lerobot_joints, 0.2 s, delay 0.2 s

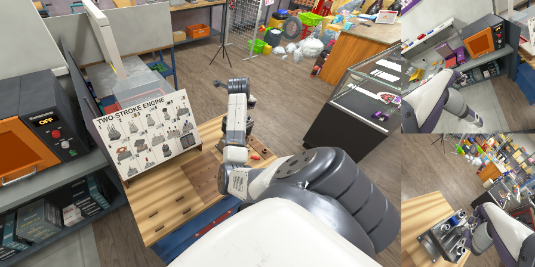R joints 27 14 45 92 -28 -87 24, 445 -641 273, -1 0 -100, 19 -98 0, 8, tips 18 31 107, 18 63 108, 6 43 72, -10 40 63, -21 39 58. L joints -11 65 51 118 83 -95 15, 395 466 514, 0 -17 -98, -100 -1 0, 96, tips 15 12 123, 21 -106 124, 4 -106 125, -13 -107 122, -28 -104 102. Torso joints 913. Base. Head -44 47. Camera 107 -55 825, 49 -48 -73, -70 -72 0
{"right_j1.pos": 26.7, "right_j2.pos": 13.8, "right_j3.pos": 44.8, "right_j4.pos": 91.5, "right_j5.pos": -27.8, "right_j6.pos": -86.5, "right_j7.pos": 24.0, "right_grip.pos": 8, "right_thumb_x.pos": 17.7, "right_thumb_y.pos": 30.8, "right_thumb_z.pos": 106.7, "right_index_x.pos": 17.7, "right_index_y.pos": 63.1, "right_index_z.pos": 107.9, "right_middle_x.pos": 6.2, "right_middle_y.pos": 43.4, "right_middle_z.pos": 72.3, "right_ring_x.pos": -9.8, "right_ring_y.pos": 39.9, "right_ring_z.pos": 62.7, "right_little_x.pos": -21.1, "right_little_y.pos": 38.8, "right_little_z.pos": 57.6, "left_j1.pos": -11.4, "left_j2.pos": 65.2, "left_j3.pos": 50.6, "left_j4.pos": 118.0, "left_j5.pos": 83.1, "left_j6.pos": -95.4, "left_j7.pos": 15.2, "left_grip.pos": 100, "left_thumb_x.pos": 15.0, "left_thumb_y.pos": 12.0, "left_thumb_z.pos": 123.1, "left_index_x.pos": 21.1, "left_index_y.pos": -105.6, "left_index_z.pos": 124.2, "left_middle_x.pos": 4.0, "left_middle_y.pos": -106.2, "left_middle_z.pos": 125.3, "left_ring_x.pos": -12.6, "left_ring_y.pos": -106.9, "left_ring_z.pos": 121.5, "left_little_x.pos": -28.2, "left_little_y.pos": -104.4, "left_little_z.pos": 102.2, "t1.pos": 913.2, "forward.pos": 0.0, "left.pos": 0.0, "turn_left.pos": 0.0, "pan.pos": -44.1, "tilt.pos": 46.9}

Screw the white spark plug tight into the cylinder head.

{"right_j1.pos": 17.6, "right_j2.pos": 24.4, "right_j3.pos": 49.3, "right_j4.pos": 89.7, "right_j5.pos": 16.5, "right_j6.pos": -85.7, "right_j7.pos": -21.8, "right_grip.pos": 7, "right_thumb_x.pos": 17.5, "right_thumb_y.pos": 31.4, "right_thumb_z.pos": 106.6, "right_index_x.pos": 17.8, "right_index_y.pos": 63.1, "right_index_z.pos": 107.5, "right_middle_x.pos": 6.2, "right_middle_y.pos": 43.6, "right_middle_z.pos": 73.7, "right_ring_x.pos": -9.8, "right_ring_y.pos": 39.9, "right_ring_z.pos": 66.1, "right_little_x.pos": -20.7, "right_little_y.pos": 39.4, "right_little_z.pos": 59.8, "left_j1.pos": -11.4, "left_j2.pos": 65.3, "left_j3.pos": 50.6, "left_j4.pos": 118.1, "left_j5.pos": 83.0, "left_j6.pos": -95.3, "left_j7.pos": 15.3, "left_grip.pos": 100, "left_thumb_x.pos": 15.0, "left_thumb_y.pos": 12.0, "left_thumb_z.pos": 123.1, "left_index_x.pos": 21.1, "left_index_y.pos": -105.6, "left_index_z.pos": 124.2, "left_middle_x.pos": 4.0, "left_middle_y.pos": -106.2, "left_middle_z.pos": 125.3, "left_ring_x.pos": -12.6, "left_ring_y.pos": -106.9, "left_ring_z.pos": 121.5, "left_little_x.pos": -28.2, "left_little_y.pos": -104.4, "left_little_z.pos": 102.2, "t1.pos": 913.4, "forward.pos": 0.0, "left.pos": -0.1, "turn_left.pos": 0.0, "pan.pos": -44.1, "tilt.pos": 46.9}
